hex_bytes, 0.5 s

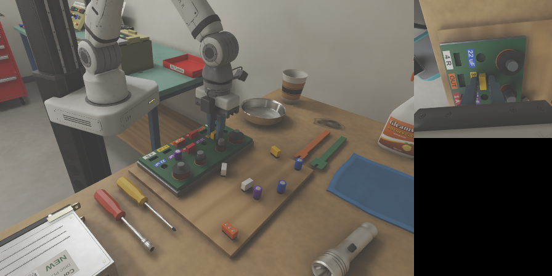R 33 390 616, 0 100 0, 73 0 -69, 21. Camera 443, 1 55 83, 100 -2 0

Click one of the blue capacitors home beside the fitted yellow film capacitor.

81B855687800800800CFC
